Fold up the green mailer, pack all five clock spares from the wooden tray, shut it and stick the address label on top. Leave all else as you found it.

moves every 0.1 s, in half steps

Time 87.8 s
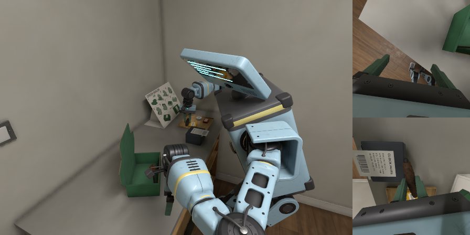C526 R514656551498600500402498517022e585597589 L489650379484599500499500600110e529601309

R416500434499496502500
R416498434501496503500e390508486
R416498434501494503500
R416498434
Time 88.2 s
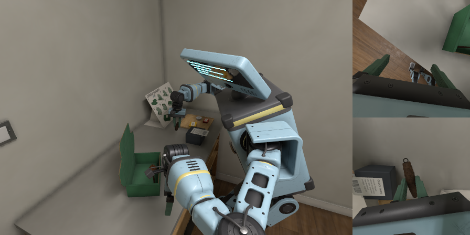C526 R495656537497600501401497514022e560600586 L489650379484599500499500600110e529601309

R416500434499496502500
R416500434499494502500
R416500434501494503500
R416498434501494503500
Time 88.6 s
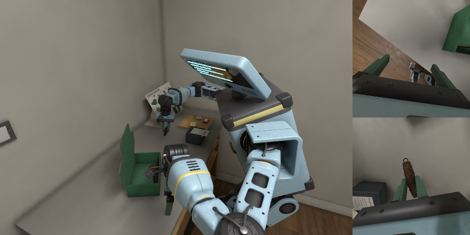C526 R476656522496600501401496510022e538602576 L489650379484599500499500600110e529601309

R418498433
R426498426499496502500e425498434
R437500418500494504500e431496430
R451500407500494504500e438500429
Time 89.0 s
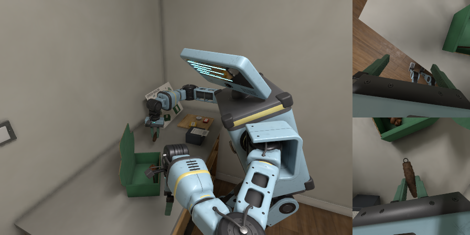C526 R461657504495600500400495506022e520602561 L489650379484599500499500600110e529600309

R467502401499496502500e443502427
R479500398499496502500e450504426
R490500394e457502427
R496502395499496502500e462502425
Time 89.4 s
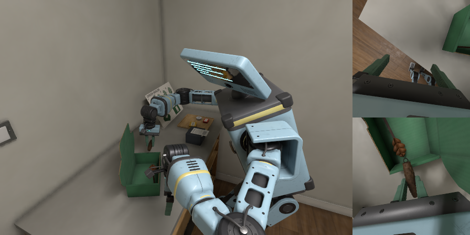C526 R457657484494600500400494504022e509603544 L489650379484599500499500600110e529600309

R496502395e466502422
R497500393499496502500e468500417
R499502394
R496498395501496503500
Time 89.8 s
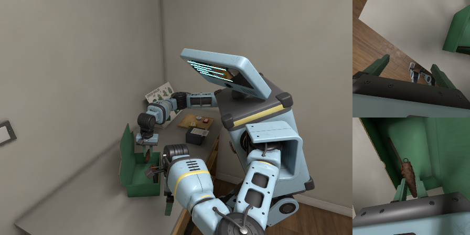C526 R457658457493600500400493501022e502604525 L489650379484599500499500600110e529600309

R496500395
R496502395499496502500
R497502402e496496405
R497500439
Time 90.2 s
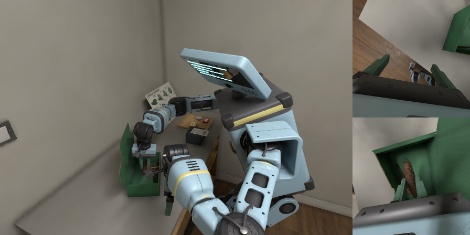C526 R456658436493600500400493499022e500604504 L489650379484599500499500600110e529600309

R499496479
hold
hold
hold
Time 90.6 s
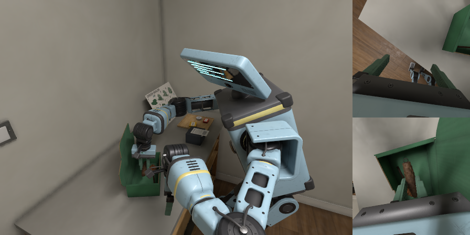C526 R456658435492600500400492499022e500604501 L489650379484599500499500600110e529600309

hold
R502536501
R502572501
R502582501
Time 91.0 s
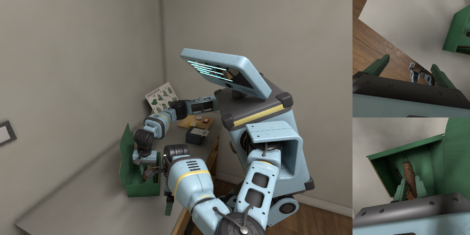C526 R456669435493600500400493499022e501608501 L489650379484599500499500600110e529600309

R500570500
R502556501
R502540501
R502528501
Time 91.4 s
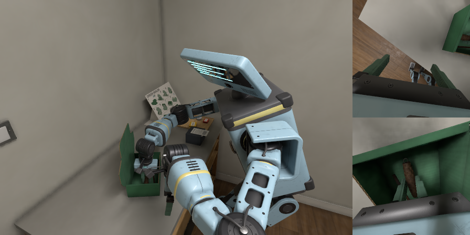C526 R456680435493600500400493499022e502615500 L489650379484599500499500600110e529600309

R500520500500500500512e502504496
R500510500
hold
R500502500
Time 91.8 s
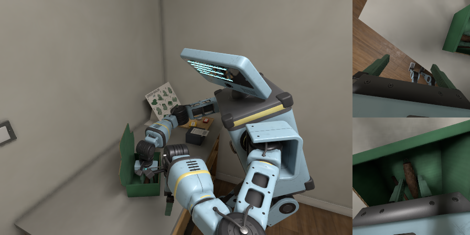C526 R456682435493600500400493499034e502616499 L489650379484599500499500600110e529600309

hold
hold
R503454499
R502410501
R502394505
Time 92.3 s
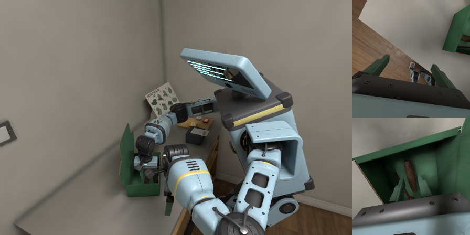C526 R456673435492600500400492499034e501611501 L489650379484599500499500600110e529600309

R504406515500500500538e492448527
R503436550498502499500e495462557
R502470585e503486588
R503492603496502498500e509498599
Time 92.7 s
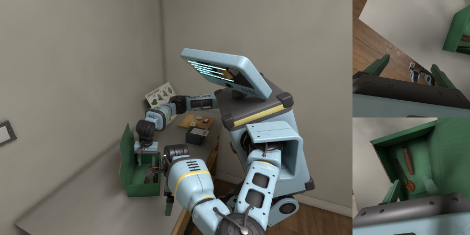C526 R457658446492600499400492500065e500604513 L489650379484599500499500600110e529600309

R502500605496504498500
R502500605496504498500
R503500603496502498500
R502502605496502498500
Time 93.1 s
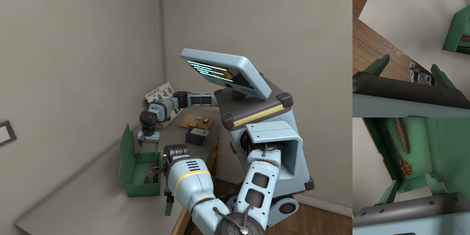C526 R458658469493600496400493502072e505605535 L489650379484599500499500600110e529600309

R502502605497504496500e537496581
R503500603497504496500
R506500602498502499500
R512502603498502499500
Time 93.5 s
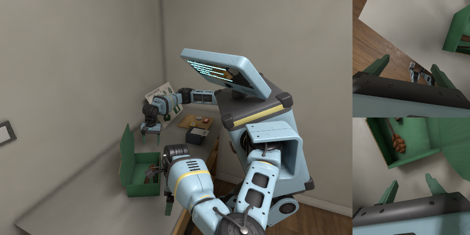C526 R458658491494600494400494504072e514605552 L489650379484599500499500600110e529600309

R519500601496504498500
R532498597496504498500
R543498593496504498500e567492569
R554500587496504498500e573492565
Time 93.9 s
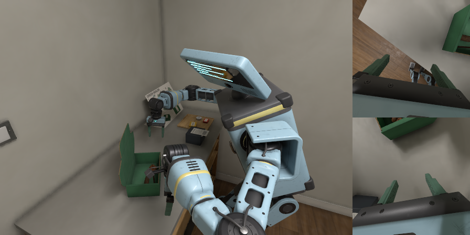C526 R465658513494599491400495507072e528605568 L489650379484599500499500600110e529601309

R562500580496504498500e581494562
R568500578496502498500e586492558
R569500579496502498500
R570498577496504498500
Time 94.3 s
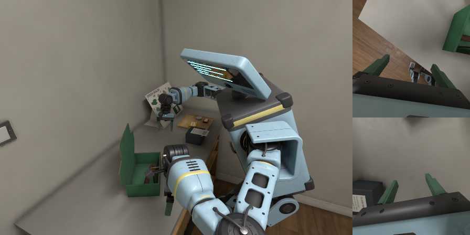C526 R479658531495599488401496510072e547603581 L489650379484599500499500600110e529601309

R568498576496504498500
R568500576496502498500
R570500577496502498500
R569498579496504498500
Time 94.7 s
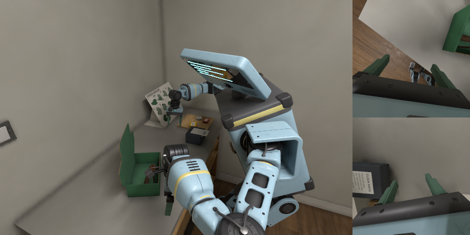C526 R495658548495599485401497512072e568601588 L489650379484599500499500600110e529601309

R568498576
R568500576496504498500
R569500579
R569498579496502498500
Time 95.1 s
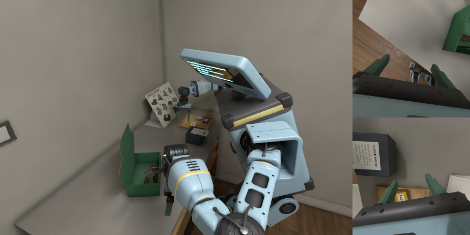C526 R510658565495598483401498515072e588596589 L489650379484599500499500600110e529601309

R570498577496504498500
R570500577496504498500e569488488
R567506573
R554532560498502499500
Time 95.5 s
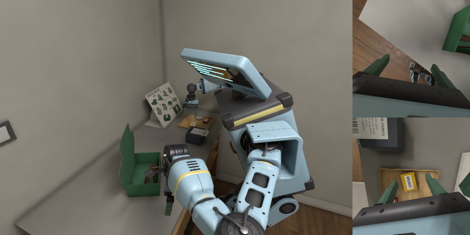C526 R525658582495598480401499517072e604593587 L489649379484599500499500600110e529600309

R538556542
R519542522
R506514507
hold
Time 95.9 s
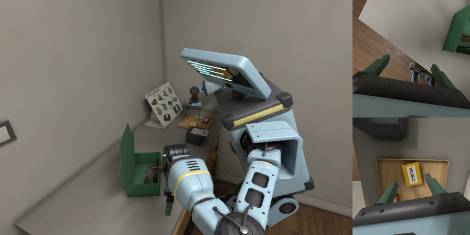C526 R530666588495598480402499518072e606592586 L489650379484599500499500600110e529600309

hold
R501534503500502500500
R502564505500504500500
R500562504
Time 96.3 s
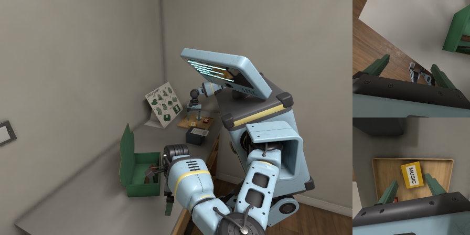C526 R530673589495598480402499519072e604593587 L489650379484599500499500600110e529600309

R501544503
R500530500
R500520500
R500510500
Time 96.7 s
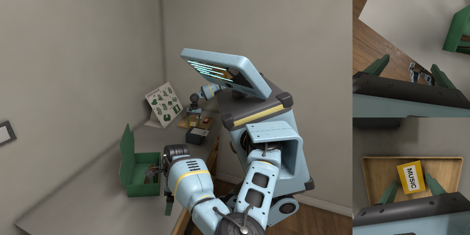C526 R530680589495598480402499519072e601593587 L489650379484599500499500600110e529600309

hold
hold
R500500500500500500470
hold
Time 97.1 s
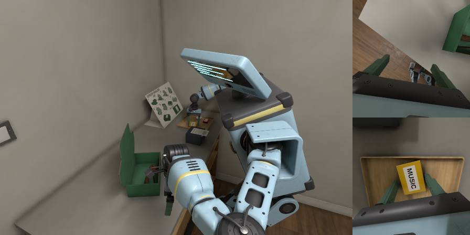C526 R530681589495598480402499519062e601594587 L489650379484599500499500600110e529600309

hold
hold
hold
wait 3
R500452500
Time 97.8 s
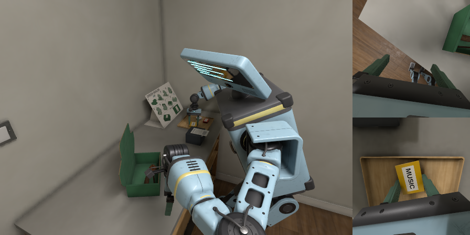C526 R530681589495598480402499519054e601594587 L489650379484599500499500600110e529600309

R498406499e530494492
R493392492500504500500e530498492
R482402481498506499500
R460436457498514499500
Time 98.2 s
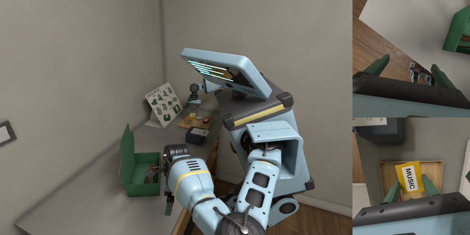C526 R527658586494598480403499523054e606592586 L489649379484599500499500600110e529600309

R439472432498522499500
R427492420500526500500
R426498417500528500500
R426500417500528500500
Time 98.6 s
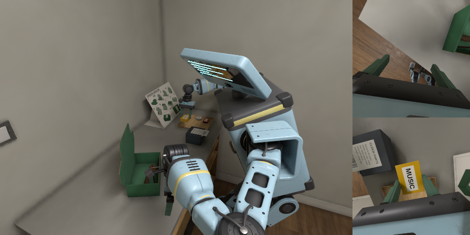C526 R514656571491598481408500540054e595594588 L489650379484599500499500600110e529600309

R426500417500528500500
R426500417500528500500
R427500420499528502500
R427500420499528502500
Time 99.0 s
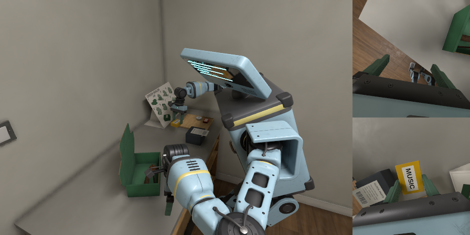C526 R496656550487598484420500560054e577599589 L489650379484599500499500600110e529600309

R428500418500528500500
R427498420500528500500e400514478
R427498420499526502500e404506473
R430500419499526502500
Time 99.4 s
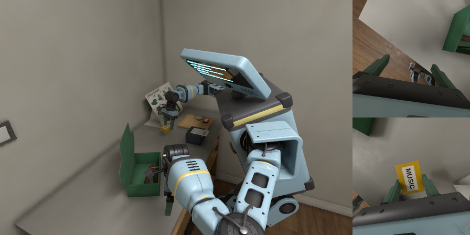C526 R482656535485598486432500574054e555602584 L489650379484599500499500600110e529601309

R428500418500528500500
R428500418500528500500
R431500417500528500500
R437500413501528503500
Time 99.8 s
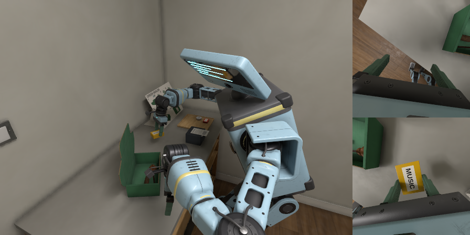C526 R465656514482598490452500588054e534605573 L489650379484599500499500600110e529601309

R443500409501526503500e418502429
R453502403500526500500e425500425
R460502400500526500500e432502422
R466504398499526502500e439504419
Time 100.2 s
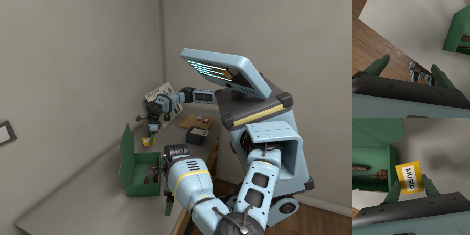C526 R456657495481598494468500595054e517605556 L489650379484599500499500600110e529600309

R470502398499526502500e445502415
R473504397500524500500e449504410
R474504395500524500500e454502404
R474504395501524503500e461502398
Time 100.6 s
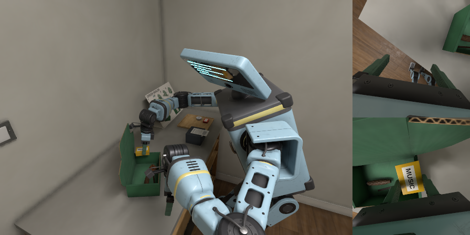C526 R449657469480598498490500599054e506606536 L489650379484599500499500600110e529601309

R477502403501522503500e470500402
R488504441500514500500
R495500482
hold
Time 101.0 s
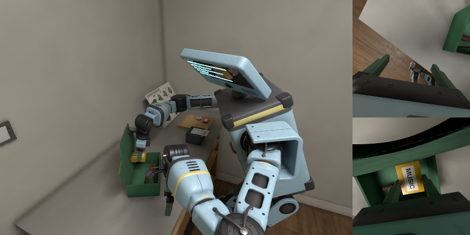C526 R446658458480598500499499600054e502606522 L489650379484599500499500600110e529601309

hold
hold
R501500498
R500520500
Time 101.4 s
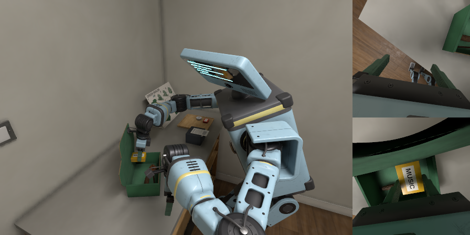C526 R446658459480598500498499600054e502606522 L489650379484599500499500600110e529601309

R500554500
R502576501
R500576500
R500564500
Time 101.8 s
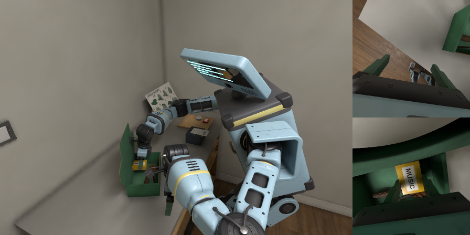C526 R446674459480598500498499600054e503614521 L489650379484599500499500600110e529601309

R502550501e504520495
R502534501e504510497
R500524500e502510496
R500516500500500500510e501508498
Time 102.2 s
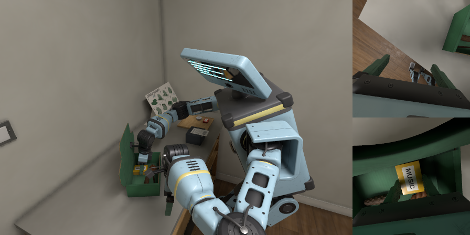C526 R446681459480598500498499600054e504617520 L489650379484599500499500600110e529600309

R500506500500500500509
R500506500
hold
hold
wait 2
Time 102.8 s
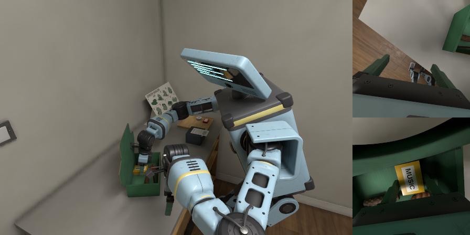C526 R446682459480598500498499600063e504618520 L489650379484599500499500600110e529600309

R502452501
R504406502500500500515
R506390511499502502500
R512408527500504500500e499450535
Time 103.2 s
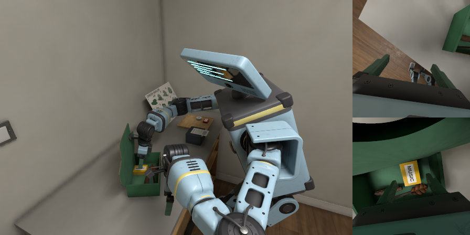C526 R447666460479598500499500600078e503611523 L489650379484599500499500600110e529600309

R515442562502508501500e513464563
R521480593501510503500e528488588
R525498608501510503500e539500597
R526500609501510503500e545500594
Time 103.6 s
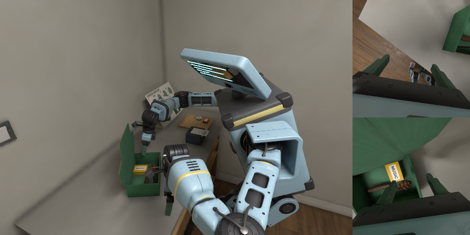C526 R452658478477597502505499600078e508606540 L489650379484599500499500600110e529600309

R527500608501512503500e550500587
R529500604501512503500e554498583
R538500604501510503500e561496581
R548502602502510501500e568496578
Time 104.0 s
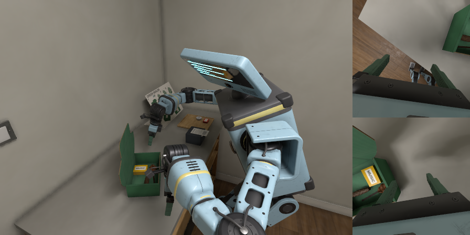C526 R458658501475597504514499599078e520606560 L489650379484599500499500600110e529600309

R557500595501510503500e575494575
R565500588499508502500
R571500584500506500500
R574498578502506501500
